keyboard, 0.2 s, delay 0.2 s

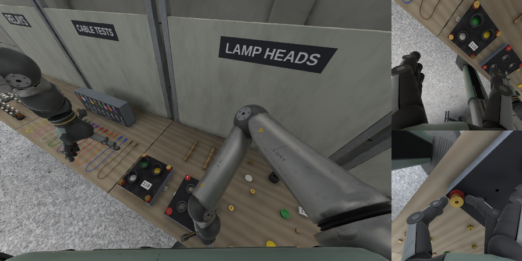R 39 719 69, 0 100 0, -39 0 92, 32, tips 0 -26 145, 23 102 130, 0 24 147, -23 100 131. L -382 411 286, 0 100 -1, 98 0 18, 126, tips 0 76 145, 23 -74 147, 0 -74 147, -23 -74 147. Base. Camera 801, 0 73 69, 100 0 0

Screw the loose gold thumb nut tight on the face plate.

R> e3 x12 thumb 0 2 0 middle 0 -2 0
